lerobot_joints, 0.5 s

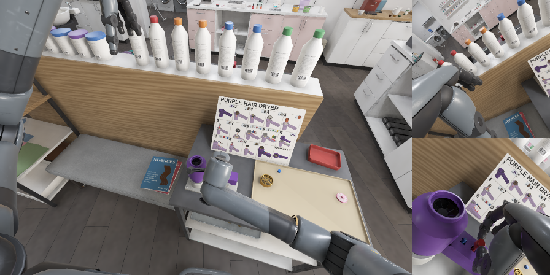R joints 24 22 -63 101 -9 -81 80, 508 6 999, 7 1 -100, 99 -12 7, 3, tips 17 31 107, 25 58 109, 6 45 63, -13 42 57. L joints 59 59 -12 113 64 -112 43, 562 251 1471, 0 0 -100, -100 0 0, 96, tips 17 13 122, 29 -106 123, 6 -107 125, -18 -107 121. Torso joints 871. Base. Camera 128 9 1624, 66 7 -75, 10 -99 0
{"right_j1.pos": 24.2, "right_j2.pos": 22.0, "right_j3.pos": -63.3, "right_j4.pos": 101.0, "right_j5.pos": -8.8, "right_j6.pos": -80.7, "right_j7.pos": 79.6, "right_grip.pos": 4, "right_thumb_x.pos": 16.9, "right_thumb_y.pos": 31.3, "right_thumb_z.pos": 107.0, "right_index_x.pos": 24.9, "right_index_y.pos": 57.5, "right_index_z.pos": 108.9, "right_middle_x.pos": 5.6, "right_middle_y.pos": 44.9, "right_middle_z.pos": 62.8, "right_ring_x.pos": -13.5, "right_ring_y.pos": 41.8, "right_ring_z.pos": 56.8, "left_j1.pos": 59.4, "left_j2.pos": 58.5, "left_j3.pos": -11.7, "left_j4.pos": 113.2, "left_j5.pos": 63.8, "left_j6.pos": -112.2, "left_j7.pos": 43.5, "left_grip.pos": 100, "left_thumb_x.pos": 16.8, "left_thumb_y.pos": 12.6, "left_thumb_z.pos": 122.0, "left_index_x.pos": 29.1, "left_index_y.pos": -106.0, "left_index_z.pos": 123.5, "left_middle_x.pos": 5.6, "left_middle_y.pos": -106.9, "left_middle_z.pos": 124.6, "left_ring_x.pos": -18.0, "left_ring_y.pos": -107.0, "left_ring_z.pos": 121.0, "t1.pos": 871.4, "forward.pos": 0.0, "left.pos": 0.0, "turn_left.pos": 0.0}

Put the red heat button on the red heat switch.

{"right_j1.pos": 23.5, "right_j2.pos": 22.1, "right_j3.pos": -63.6, "right_j4.pos": 100.1, "right_j5.pos": -9.5, "right_j6.pos": -79.0, "right_j7.pos": 80.4, "right_grip.pos": 0, "right_thumb_x.pos": 17.6, "right_thumb_y.pos": 34.5, "right_thumb_z.pos": 105.8, "right_index_x.pos": 25.0, "right_index_y.pos": 54.2, "right_index_z.pos": 106.6, "right_middle_x.pos": 5.6, "right_middle_y.pos": 45.0, "right_middle_z.pos": 62.8, "right_ring_x.pos": -13.3, "right_ring_y.pos": 41.1, "right_ring_z.pos": 57.6, "left_j1.pos": 59.4, "left_j2.pos": 58.5, "left_j3.pos": -11.7, "left_j4.pos": 113.2, "left_j5.pos": 63.8, "left_j6.pos": -112.2, "left_j7.pos": 43.5, "left_grip.pos": 100, "left_thumb_x.pos": 16.8, "left_thumb_y.pos": 12.6, "left_thumb_z.pos": 122.0, "left_index_x.pos": 29.1, "left_index_y.pos": -106.0, "left_index_z.pos": 123.5, "left_middle_x.pos": 5.6, "left_middle_y.pos": -106.9, "left_middle_z.pos": 124.6, "left_ring_x.pos": -18.0, "left_ring_y.pos": -107.0, "left_ring_z.pos": 121.0, "t1.pos": 871.4, "forward.pos": 0.0, "left.pos": -0.1, "turn_left.pos": 0.0}
